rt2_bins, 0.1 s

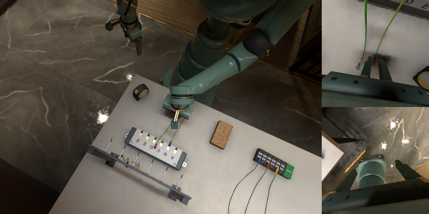R 390 -132 74, 0 0 -100, 0 -100 0, 110. L 402 260 38, -1 0 -100, 52 -85 0, 20. Base. Camera 610 431 802, -21 -29 -93, -85 53 3

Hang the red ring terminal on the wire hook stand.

0 128 128 128 128 128 128 0 128 128 123 128 128 124 208 128 128 128
